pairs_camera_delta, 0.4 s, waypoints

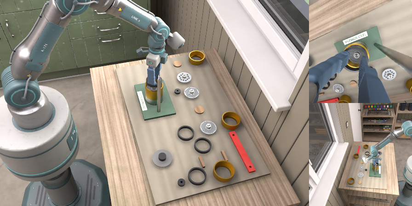R 4 -115 1444, -3 70 71, 40 -64 65, 31. Base. Camera 1182, 0 -64 -77

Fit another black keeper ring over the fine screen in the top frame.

position x=+0 y=+2 z=+2 rotation rx=-0.2 ry=+0.0 rz=+0.0 grip=+6
